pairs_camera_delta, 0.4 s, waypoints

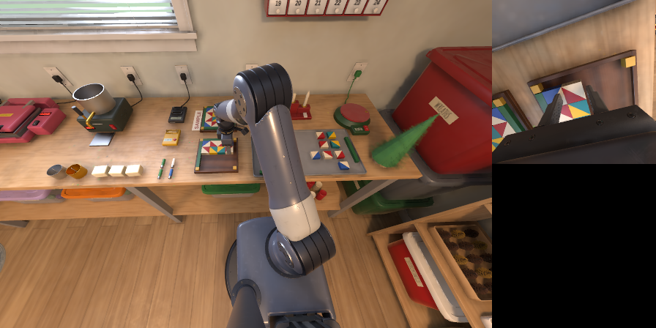R -84 -84 820, 0 54 84, 3 84 -54, 48. Base. Camera 687, 0 -54 -84

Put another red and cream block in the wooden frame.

position x=+73 y=-11 z=-23 rotation rx=+0.0 ry=-0.2 rz=-0.4 | base forward=+0 left=+0 turn_left=+0.0
